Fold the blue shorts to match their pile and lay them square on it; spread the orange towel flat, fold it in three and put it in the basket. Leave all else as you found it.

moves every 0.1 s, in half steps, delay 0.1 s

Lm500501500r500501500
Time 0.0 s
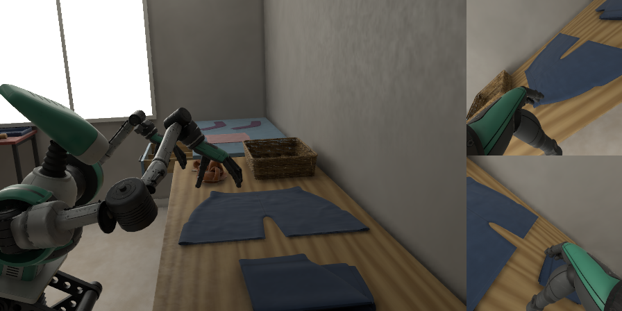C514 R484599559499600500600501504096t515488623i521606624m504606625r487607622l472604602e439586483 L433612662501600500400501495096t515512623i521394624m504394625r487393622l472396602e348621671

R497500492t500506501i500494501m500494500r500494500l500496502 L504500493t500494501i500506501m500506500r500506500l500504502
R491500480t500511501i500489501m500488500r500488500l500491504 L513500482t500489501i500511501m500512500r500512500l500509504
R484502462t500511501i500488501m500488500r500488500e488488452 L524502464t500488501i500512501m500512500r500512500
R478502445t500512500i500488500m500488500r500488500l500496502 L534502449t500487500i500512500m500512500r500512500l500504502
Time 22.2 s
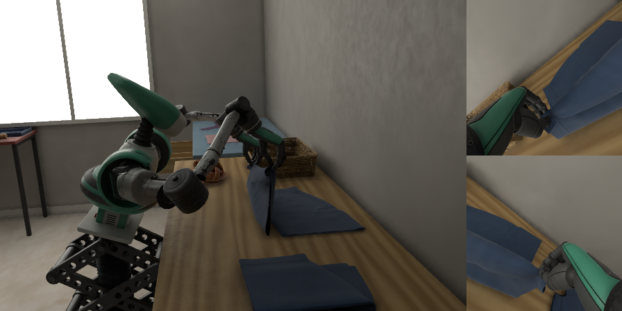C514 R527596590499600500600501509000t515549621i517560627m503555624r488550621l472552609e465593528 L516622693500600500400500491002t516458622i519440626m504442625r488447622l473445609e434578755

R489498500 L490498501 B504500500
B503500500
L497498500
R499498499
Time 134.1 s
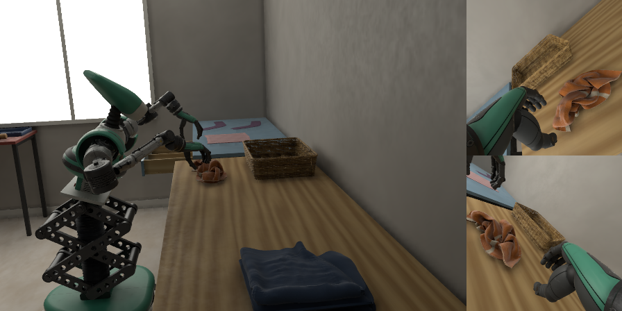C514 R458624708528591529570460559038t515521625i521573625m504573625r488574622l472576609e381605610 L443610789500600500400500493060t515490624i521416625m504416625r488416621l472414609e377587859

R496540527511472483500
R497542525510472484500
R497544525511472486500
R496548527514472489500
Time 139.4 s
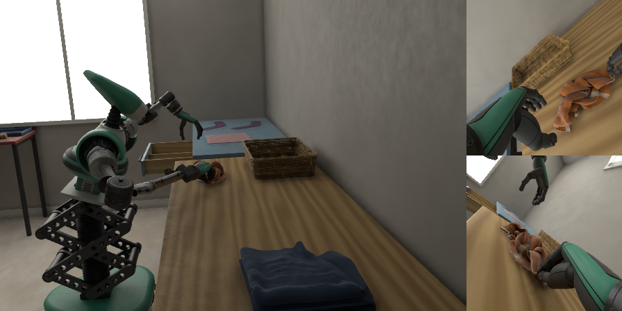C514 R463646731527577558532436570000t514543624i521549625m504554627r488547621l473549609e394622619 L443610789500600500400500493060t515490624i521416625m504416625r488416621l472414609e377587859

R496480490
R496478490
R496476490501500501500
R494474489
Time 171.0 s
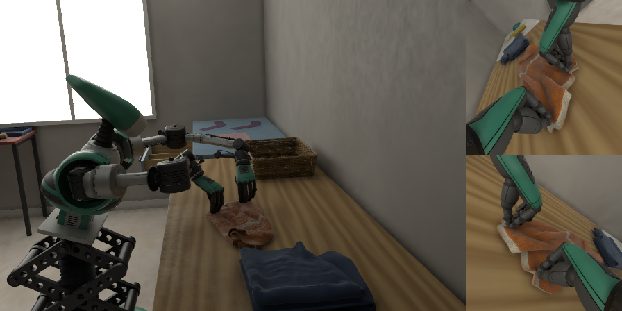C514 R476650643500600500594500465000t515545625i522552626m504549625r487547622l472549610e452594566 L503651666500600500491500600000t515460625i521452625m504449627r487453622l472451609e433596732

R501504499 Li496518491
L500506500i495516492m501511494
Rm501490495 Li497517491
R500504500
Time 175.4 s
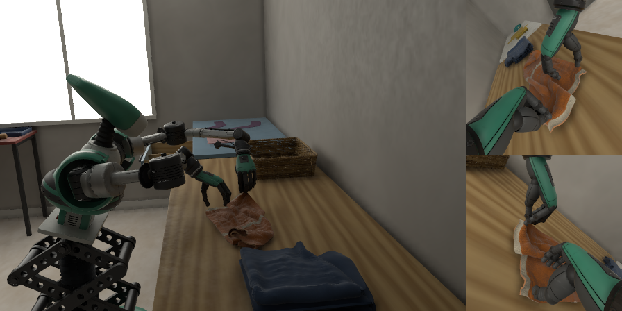C514 R478644642506600500600494499051t515514625i521580626m504580626r487580622l472582609e448588557 L504641667500600500491500600000t512451623i522452625m503447627r487453622l472451609e432593731

R500514500e501500501
R499512501
R499512501
R499512499
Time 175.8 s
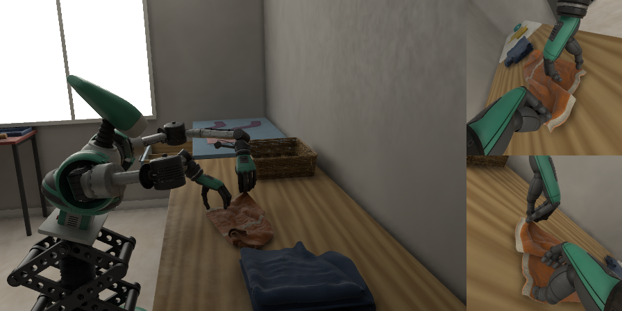C514 R478647642506600500600494499051t515514625i521579626m504580626r487580622l472582609e449589558 L504641667500600500491500600000t512451623i522452625m503447627r487453622l472451609e432593732

R499512499
R500508500
R500506500
hold
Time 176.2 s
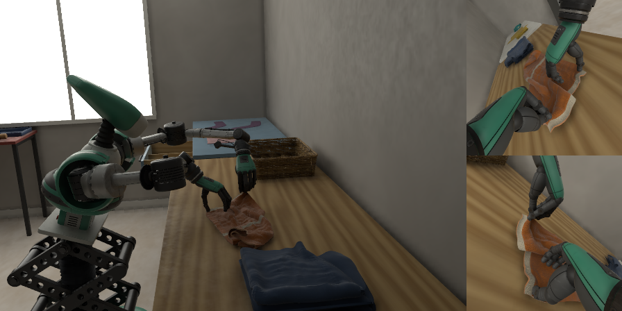C514 R478649642506600500600494499051t515514625i521579626m504580626r487580622l472582609e449590558 L504641667500600500491500600000t512451623i522452625m503447627r487453622l472451609e432593732

hold
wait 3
R500502500
R500506500
R500508500
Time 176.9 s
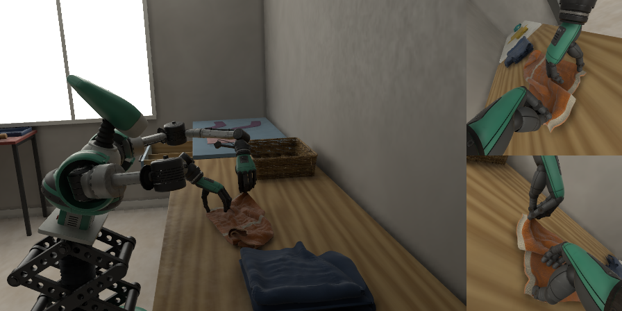C514 R478650642506600500600494498051t515514625i521579626m504580626r487580622l472582609e449590558 L504641667500600500491500600000t512451623i522452625m503447627r487453622l472451609e432593732

R500508500
R500510500
Rt500501500
R500508500
hold
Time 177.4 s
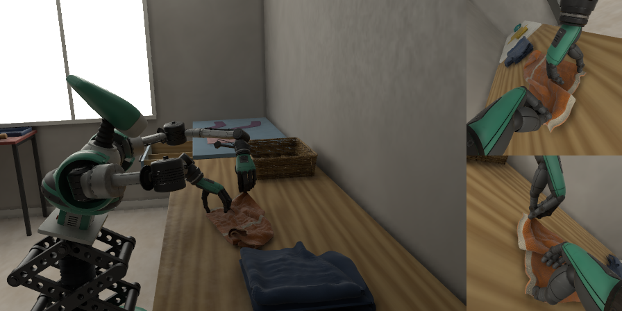C514 R478651642506600500600494499051t514514624i521579626m504580626r487580622l472582609e449591558 L504641667500600500491500600000t512451623i522452625m503447627r487453622l472451609e432593732

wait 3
Rt501501500i500498500m500498500r501499500l500499500
Rt501503500r501494500l500494500
Rt502517498i500491499m501495499r500493500l500493500
Rt503529494i500485497m501492498r500494500
Rt503531492i500484497m500490498r500495500l500496500
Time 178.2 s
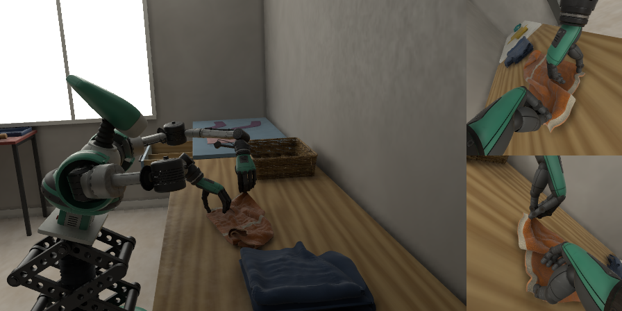C514 R478651642506600500600494499028t516529622i521570625m504574625r488574622l472575609e449591558 L504641667500600500491500600000t512451623i522452625m503447627r487453622l472451609e432593732

Rt502520494i500488497m500490498r500493500l500494500
R499504499t500503500i500495500m500494500r500492500l500492500
R497504500t499496502i500497500r500493500l500493500
R500506500t499494503i500498501r500495500l501494500
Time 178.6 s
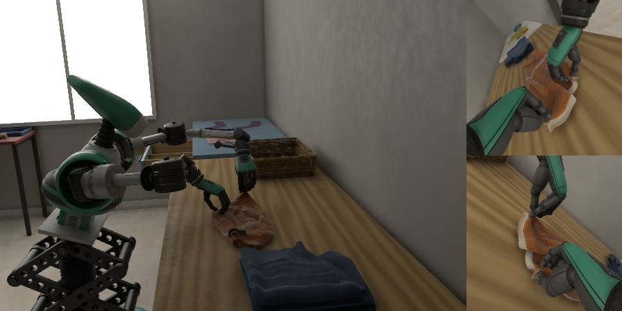C514 R478651642507600500600493498009t517541620i521564624m504566624r488565622l472567609e449591558 L504641667500600500491500600000t512451623i522452625m503447627r487453622l472451609e432593732

Rt499493503i500499501r500496500
R499508499t499493503i500501501m500499501l500497500
Ri500501500r500498500l500498500
Rt499494502i500501500r500498500l500498500
Rt499493502i500502500r500501500l500501500
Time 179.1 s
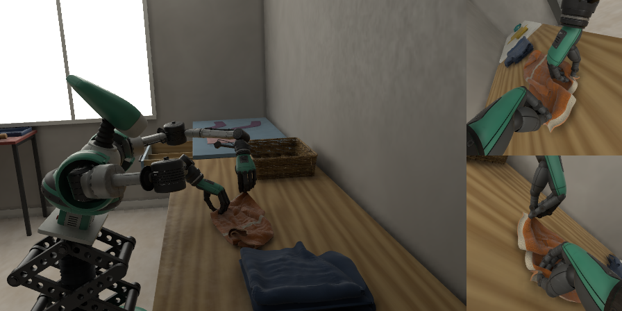C514 R478651642507600500600493498011t516538622i521563625m504564625r488560622l473562609e449591558 L504641667500600500491500600000t512451623i522452625m503447627r487453622l472451609e432593732

Rt499489503i500504501m500503501r500505500l500506500
R497508500t499486503i500507501m500505501r500509500l500509500
Rm500506501r500509500l500509500
Rt499485502i500506500m500505500l500505500
R499508499t499484502m500504500
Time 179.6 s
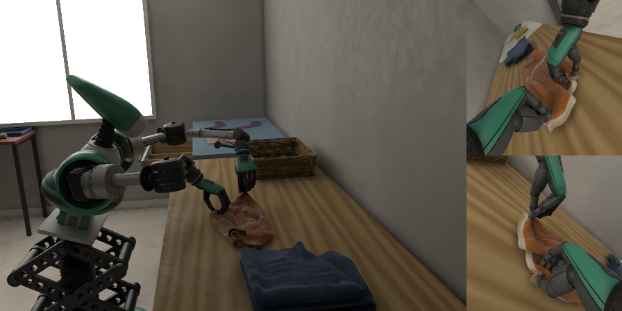C514 R478651642507600500600493498020t515533623i521569625m504569625r488570622l472572609e449591558 L504641667500600500491500600000t512451623i522452625m503447627r487453622l472451609e432593732

Rt499483502
Rt500489502m500501500r500498500l500499500
Rt500496501r500496500l500496500
Rt501510498i500493499m500496499r500496500
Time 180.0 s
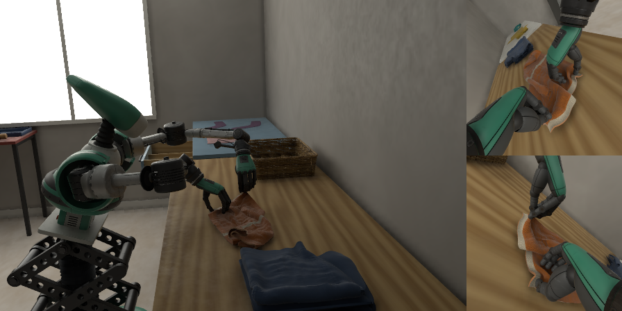C514 R478651642507600500600493498029t515527623i521572625m504571625r488570622l472572609e449591558 L504641667500600500491500600000t512451623i522452625m503447627r487453622l472451609e432593732

R499508499t502522493i500487497m500493498
Rt503529490i500484496m500492498
Ri499488496m500493498r500498500l500498500
Rt502516493i499489497m500494499r500497500l500497500
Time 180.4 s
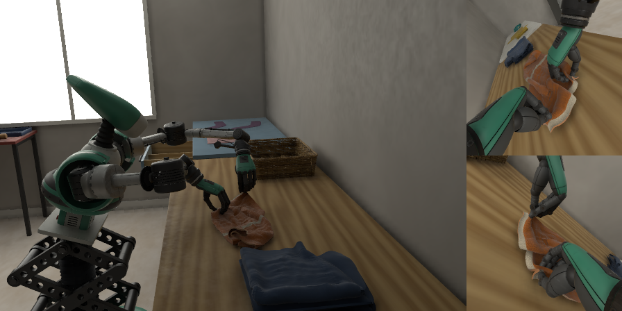C514 R478652642506600500600494498007t516543619i521563623m504565623r488567622l472569609e449591558 L504641667500600500491500600000t512451623i522452625m503447627r487453622l472451609e432593732

R499506501t502515493i499488497m500494499r500496500l500496500
Rt502514494l500496500
R500508500t502511496i500489497r500497500l500497500
Rt501508498i500491498m500497500
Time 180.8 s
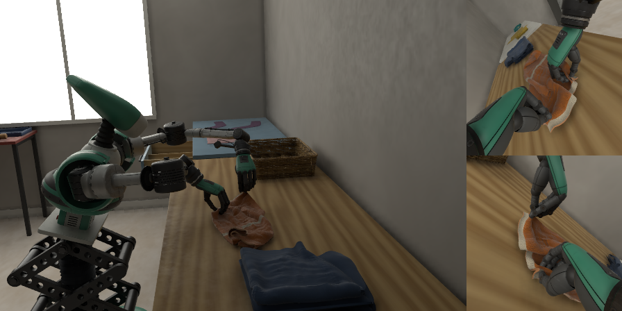C514 R478652642507600500600493498005t516543620i520563624m504563624r488562622l472564609e449592558 L504641667500600500491500600000t512451623i522452625m503447627r487453622l472451609e432593732

R499508499t503517492i500486496m500494498r500498500l500498500
Rt503519491i500485495m500493498r500498500
Rt503520491i500484495m501492498
Rt503520490
Ri499483495r500499500l500499500
Rt503521489i499483494m500492497r500498500l500498500
Rm500491497
Ri499483494
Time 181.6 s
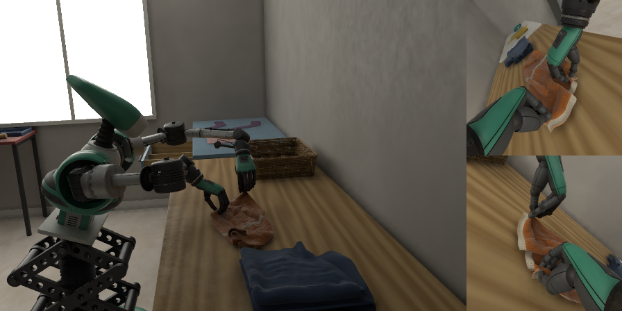C514 R478651642507600500600493498004t516544621i520563625m504561625r488558622l472560609e449591558 L504641667500600500491500600000t512451623i522452625m503447627r487453622l472451609e432593732

Rt503522489
Ri499482494
R499508499i500482494r500499500l501499500
R499502499500498503500 L501496501500498500500
R500492497500496503500m500491497 L503492503500496500500
R501478496499492501500t503523489 L501486504497494500500
R503462494499490499500i499481493r500499500l500499500 L501480504497494500500
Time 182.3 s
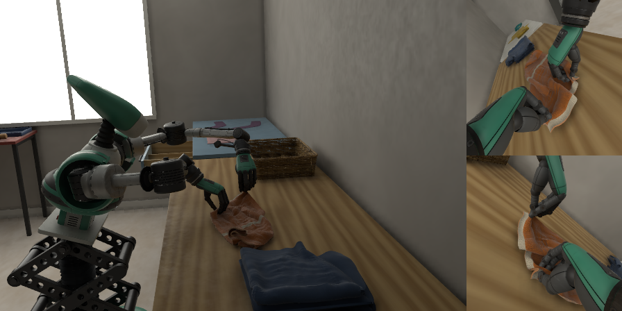C514 R478650642506600500600494500003t517543621i522563625m504560625r488557622l473559609e449591557 L504640668500600500489500599000t512451623i522452625m503447627r487453622l472451609e432593732

R503450491500490497500m501491496 L501474507496494499500e493486507
R504444490501488499500t502524488r500499500l500499500 L501470507496492499500
R506444489500486500500i498480493e483474475 L501468507496490499500
R508444489499486499500r500499500e483474475 L501466507497490500500
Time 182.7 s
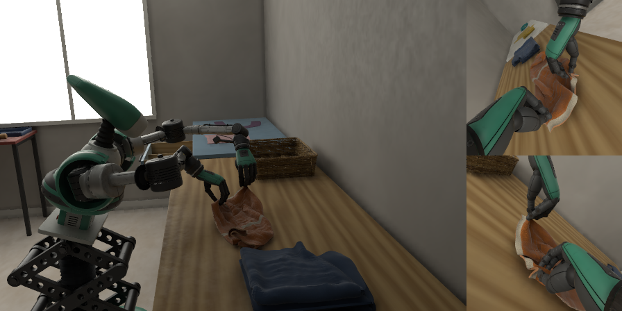C514 R479639640508600501599492510003t517544622i522563626m504560625r488556622l473558609e446587551 L505634669501600496483504599000t512451623i522452625m503447627r487453622l472451609e430590734

R510446487501486496500m500490496l500499500e481482473 L501464507494488500500
R510448487503482494500i499479492e479488465 L497464506493486499500
R513450484503480494500 L496462504490482496500
R514452483503478491500t502524487r500499500 L494460506490480496500
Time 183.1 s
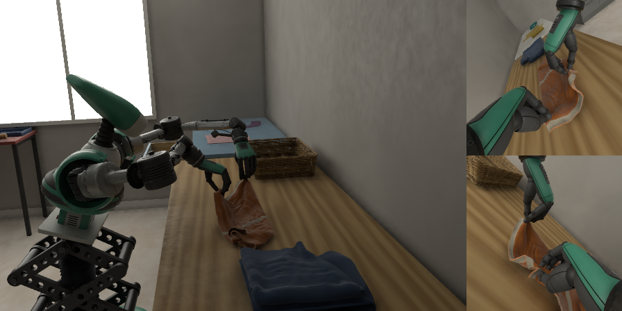C514 R481629638511599503597489520003t518544622i522563626m504560625r488555622l473557609e443584547 L505627670502600493475508597000t512451623i522452625m503447627r487453622l472451609e428588736

R518452481503478491500 L496458507490480496500
R521452481504478493500 L494458506490480496500
R524454479504478493500 L493456507490480496500
R524454479506478491500 L492456506490480496500
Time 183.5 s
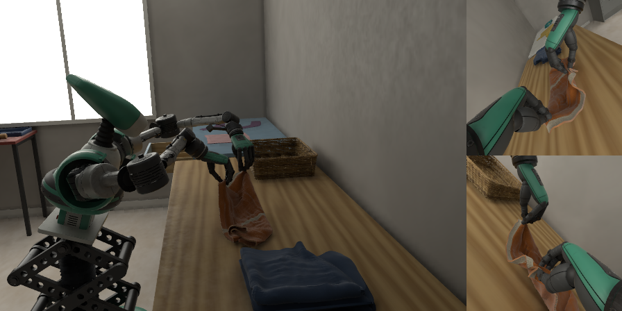C514 R486619634515599507592483535002t519544622i522563626m504559625r488554622l473557609e438583539 L504619671507599486462516591000t512451623i522452625m503447627r487453622l472451609e423586741

R525456480506478491500 L493454504490480493500
R525456480504478493500 L493452504490480493500
R525454480503478491500 L493452504490480496500e473482519
R525454480504478490500 L493452504490480496500e476482513
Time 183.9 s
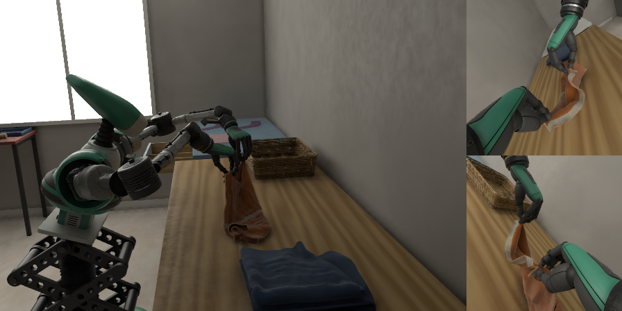C514 R491610630520597513584476548002t520544621i522564626m504559625r488554622l473557609e433585533 L503609672514597480450524583000t512451623i522452625m503447627r487453622l472451609e418584746

R524452481506478491500e483498483 L494452503490480496500e477484511
R522454483506478491500 L497454503489482494500e476486513
R521448484507482490500 L497450500489484492500
R518450484510486490500 L497450500490484490500
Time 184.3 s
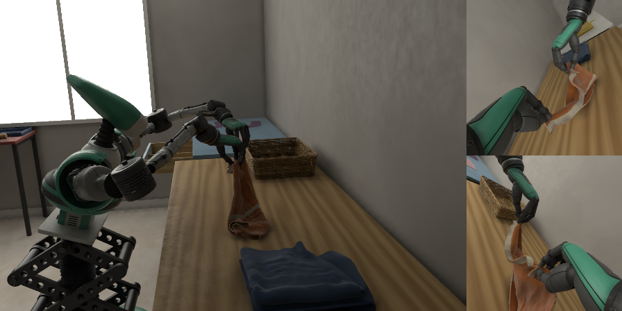C514 R497599627524595521573468560002t520545621i522564626m504559625r488554622l473557609e430584529 L502598672521594474440533573000t512451623i522452625m503447627r487453622l472451609e412580749

R518452484510488490500 L496452499490484490500
R518450484510488490500 L497452497490484490500
R518448484511488489500 L500450497490484487500
R517448486511490489500t499523488 L499446496490484487500
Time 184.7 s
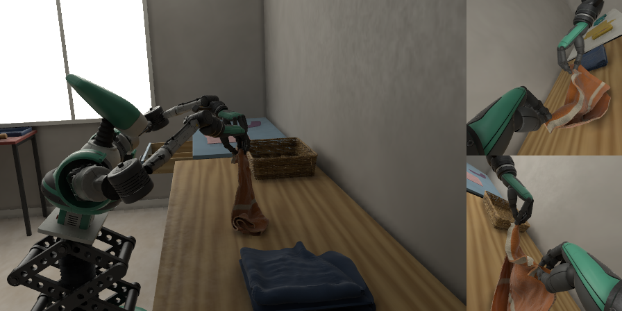C514 R501588624529591530565458563001t521545621i522564626m504559625r488554622l473557609e428585528 L502587671531590471435543563000t512451623i522452625m503447627r487453622l472451609e408578750

R517448486511490489500 L499446496489486489500
R517448489511488489500 L499446493490486490500e487480499
R517452489511488491500 L500450494490486490500e486476497
R515454490510490493500 L501452493493486490500
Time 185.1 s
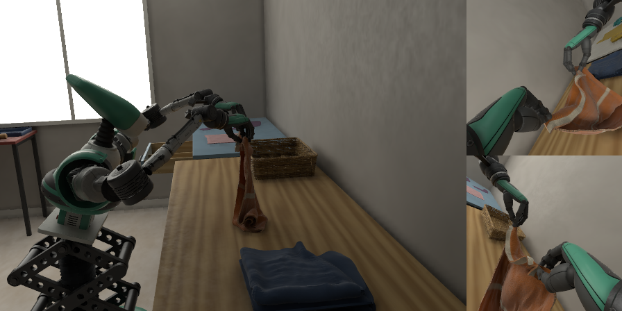C514 R505578621532586540557449564001t521546621i522564626m504559625r488554622l473557609e429587528 L502576670541585468433552553000t512451623i522452625m503447627r487453622l472451609e405574750

R511460491508492491500 L500460494494488492500
R506472494506494494500l500499500 L499470496496492493500
R504484496504496496500 L500484497496496496500
hold
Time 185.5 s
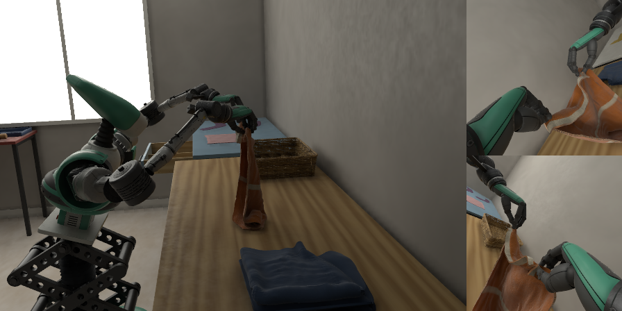C514 R507571620534582545552443564001t521546621i522565626m504559625r488554622l473556609e430587529 L503570669547582468432557547000t512451623i522452625m503447627r487453622l472451609e404571750

L500498500
Rm501491496
hold
hold
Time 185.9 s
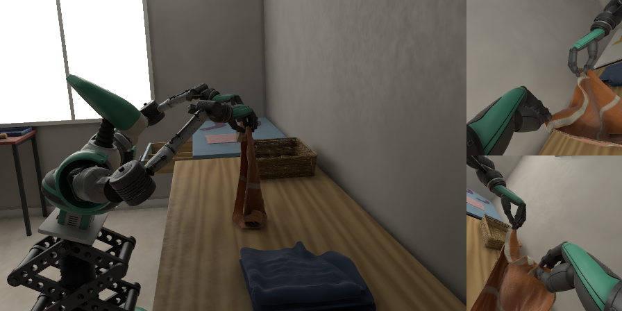C514 R507571620534582545551443564001t521546621i522565627m505559625r488554622l473556609e430587529 L503570669547582468432557546000t512451623i522452625m503447627r487453622l472451609e404571750

Rm500491496
hold
Ri498477491
hold
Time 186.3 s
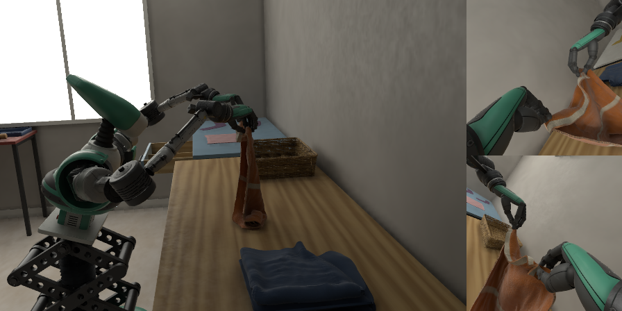C514 R507571620534582545551443564001t521546621i522564627m504558625r488554622l473556609e430587529 L503570669547582468432557546000t512451623i522452625m503447627r487453622l472451609e404571750

hold
Rt498523488
R500496500 L500498500
R501490499 L501490501499498499500
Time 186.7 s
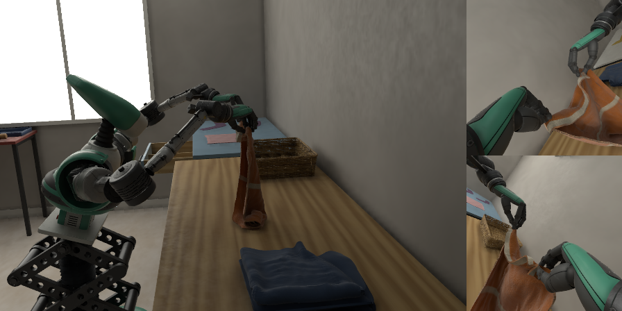C514 R507571620534582545551443564001t521546621i523564627m504559625r488554622l473556609e430587529 L503570669547582468432557546000t512451623i522452625m503447627r487453622l472451609e404571750

R503480497501502499500r500499500e499488501 L503482503497496497500
R506468494504502496500 L506470503497496494500
R508458491506502494500 L510462504497496494500
R511450491507504493500 L513454504496496493500
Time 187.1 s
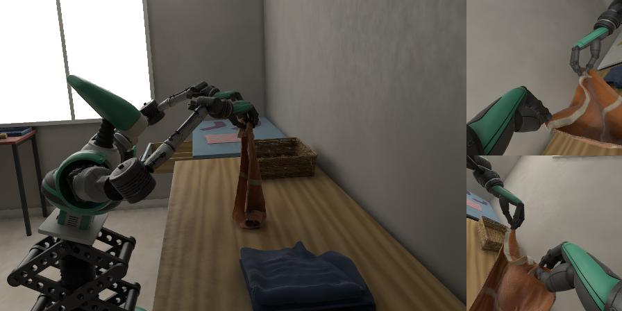C514 R508566619536581547551441563001t521546621i523565627m504559625r488553622l473556609e430585529 L504565670550580467433560544000t512451623i522452625m503447627r487453622l472451609e405571749

R514448491507504493500 L516452504494494492500e501482490
R515448493507504490500 L516450504496494490500
R517448491507504490500 L517450506496494490500
R518448493507504493500 L517452506496494490500
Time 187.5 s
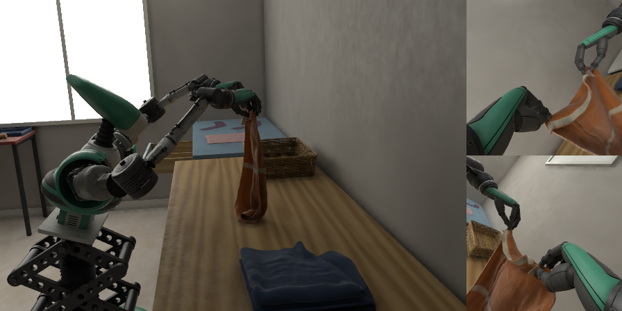C514 R512555618542576550549435558001t521546621i523565627m504559625r488553622l473556609e431582532 L508554671556576467435565539000t512451623i522452625m503447627r487453622l472451609e406567746

R520448494507504493500 L520452506494492492500
R520450494507504493500 L521450504494494492500
R520450494507504493500 L521450504494494492500e518496484
R521448493507502493500 L521452504496494490500
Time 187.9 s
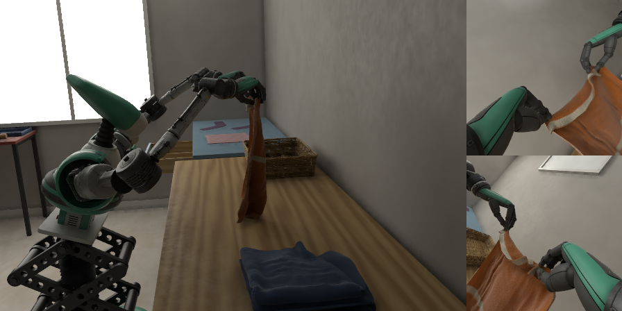C514 R516544616547571552547430553001t521546621i523565627m504559626r488553622l473556609e434580536 L513544672562571467437570534000t512451623i522452625m503447627r487453622l472451609e409565743

R523450494507502493500 L523452505497494492500
R524452496506504494500e512478525 L524450504496496493500
R527452496506504494500e507472527 L525452503496496493500
R528452497506504494500e513476532 L525452503496496493500
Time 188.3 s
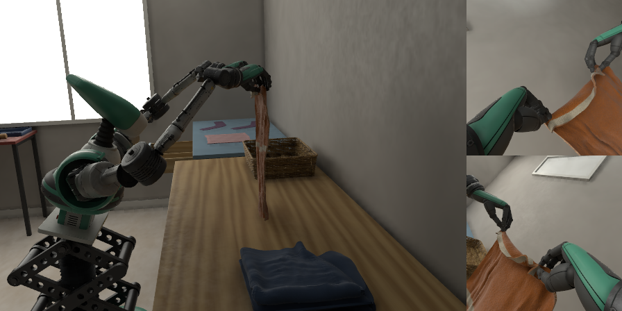C514 R521534616551567554545426549000t521546621i523565627m504559626r488553622l473556609e436575541 L518534673567567467440575530000t512451623i522452625m503447627r487453622l472451609e412563739

R530456496506504494500e516482535 L528456503497496492500
R528454497506504494500e513478535 L528452503497496492500
R523464497506504494500e509482528 L524466504497496494500
R518470498 L517468503497496494500
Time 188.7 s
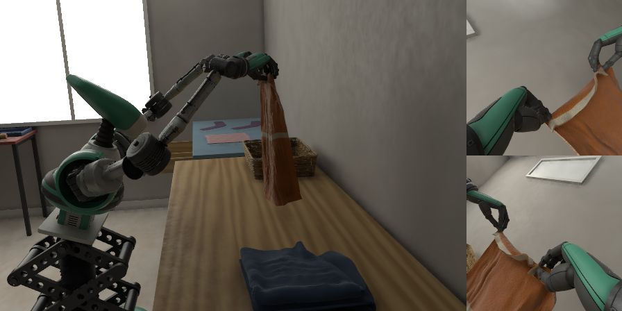C514 R527526615553564555545423546000t521547621i523565627m504559626r488553622l473556609e438572547 L524526673570563467443577527000t512451623i522452625m503447627r487453622l472451609e416561734

R513480498503502497500 L513478501
R507486499 L507486501
hold
hold
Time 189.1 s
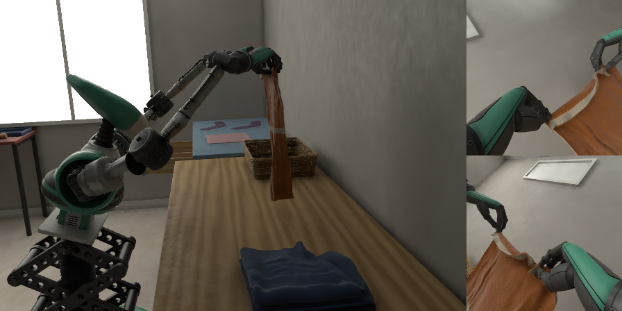C514 R530522615555562556544422544000t521547621i523565627m504559626r488553622l473556609e439569551 L526522674572562468444579526000t512451623i522452625m503447627r487453622l472451609e418559730

hold
hold
R500500500
hold
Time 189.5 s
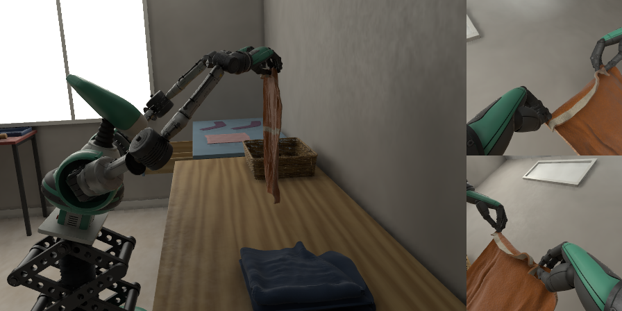C514 R530522615555562556544422544000t521547621i523565627m504559626r488553622l473556609e439569551 L526522674572562468444579525000t512451623i522452625m503447627r487453622l472451609e418560730

hold
hold
hold
hold
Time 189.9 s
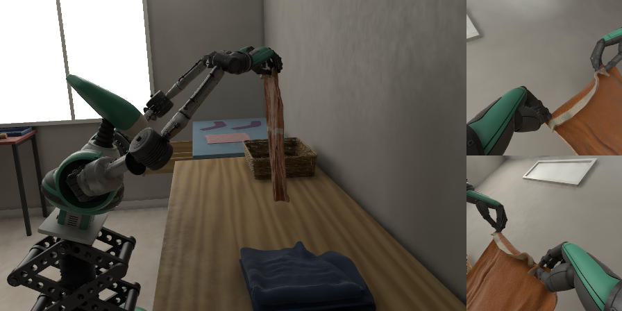C514 R530522615555562556544422544000t521547621i523565627m504559626r488553622l473556609e439569551 L526522674572562468444579525000t512451623i522452625m503447627r487453622l472451609e418560730

hold
hold
hold
hold
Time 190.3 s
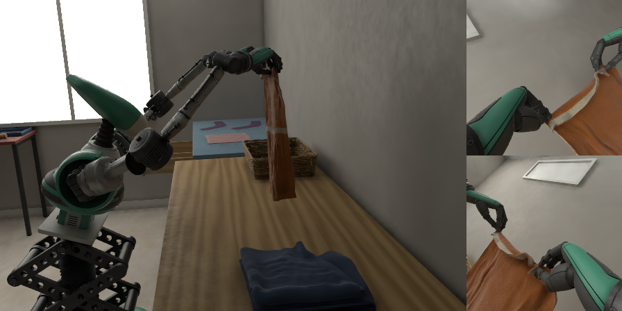C514 R530522615555562556544422544000t521547621i523565627m504559626r488553622l473556609e439569551 L526522674572562468444579525000t512451623i522452625m503447627r487453622l472451609e418560730

hold
hold
hold
hold
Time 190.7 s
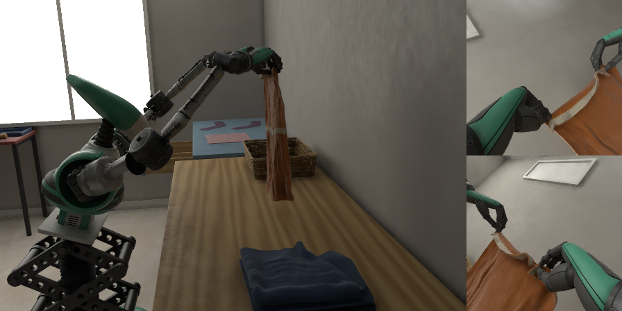C514 R530522615555562556544422544000t521547621i523565627m504559626r488553622l473556609e439569551 L526523674572562468444579525000t512451623i522452625m503447627r487453622l472451609e418560730

hold
hold
hold
hold
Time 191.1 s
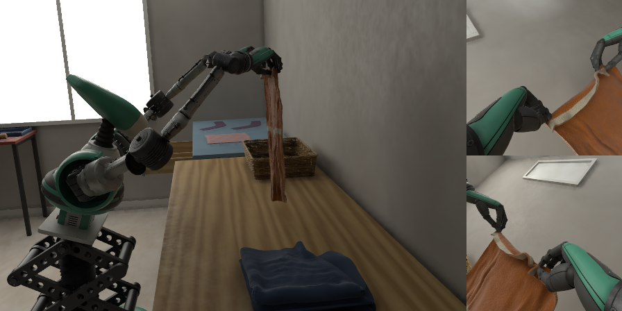C514 R530522615555562556544422544000t521547621i523565627m504559626r488553622l473556609e439569551 L526523674572562468444579525000t512451623i522452625m503447627r487453622l472451609e418560730

hold
hold
hold
hold
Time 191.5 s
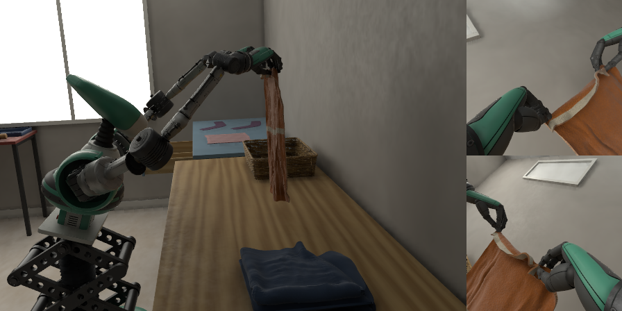C514 R530522615555562556544422544000t521547621i523565627m504559626r488553622l473556609e439569551 L526523674572562468444579525000t512451623i522452625m503447627r487453622l472451609e418560730

hold
hold
hold
hold
